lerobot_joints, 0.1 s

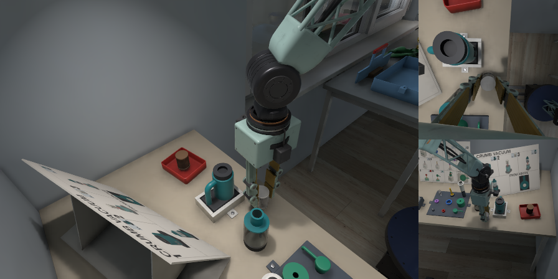R joints 34 52 93 0 35 -117, 736 -470 51, 0 0 -100, -99 12 0, 44. Torso joints 150. Camera 1076 -194 608, -43 -64 -64, -79 61 -8
{"j1.pos": 33.7, "j2.pos": 51.7, "j3.pos": 92.8, "j4.pos": -0.1, "j5.pos": 35.4, "j6.pos": -116.8, "grip.pos": 25, "t1.pos": 150.0}

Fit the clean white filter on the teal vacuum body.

{"j1.pos": 33.6, "j2.pos": 51.7, "j3.pos": 92.8, "j4.pos": 0.0, "j5.pos": 35.5, "j6.pos": -116.8, "grip.pos": 15, "t1.pos": 150.0}
